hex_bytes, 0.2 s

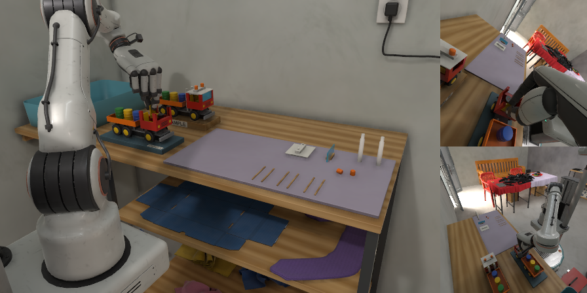R -238 330 1118, 4 100 -5, 79 -7 -61, 0, tips 22 57 176, 23 77 179, 9 64 89, -15 61 79, -31 60 72. Base. Camera 465, -1 40 92, 100 3 0

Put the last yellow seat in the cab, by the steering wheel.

7F97FB835800800800FFF800800800800800800800800800800800800800800800800800800
